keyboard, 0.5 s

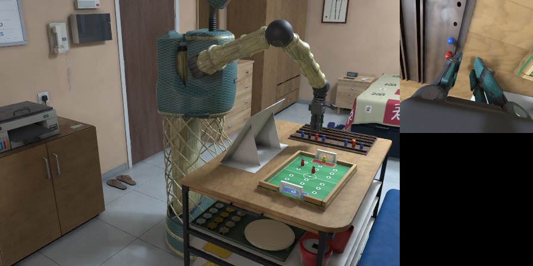R 631 644 1833, 0 100 0, -59 0 -81, 28. Base. Camera 749, 0 34 94, 100 1 0

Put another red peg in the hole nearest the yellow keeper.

> d21 f18 w41 q1
